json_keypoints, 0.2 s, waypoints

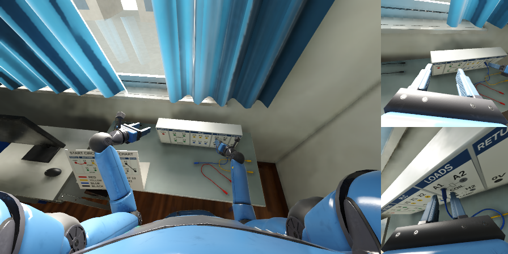R 564 -222 156, 79 20 -58, -14 -86 -49, 30. L 535 223 393, 72 -39 -57, -47 -88 0, 60. Base. Camera 107 -4 939, 61 -3 -79, -5 -100 0
{"right": {"points": [469.3, -246.1, 224.9, 567.9, -200.7, 168.1, 560.8, -243.5, 143.4]}, "left": {"points": [447.8, 269.5, 462.2, 515.6, 187.7, 393.5, 553.4, 258.2, 393.4]}, "base": [0.0, 0.0, 0.000]}

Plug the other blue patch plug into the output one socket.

{"right": {"points": [443.7, -248.6, 239.0, 542.9, -187.4, 189.9, 534.1, -256.6, 150.9]}, "left": {"points": [446.5, 269.5, 462.7, 514.5, 187.8, 394.2, 552.2, 258.3, 394.1]}, "base": [0.1, 0.0, 0.000]}
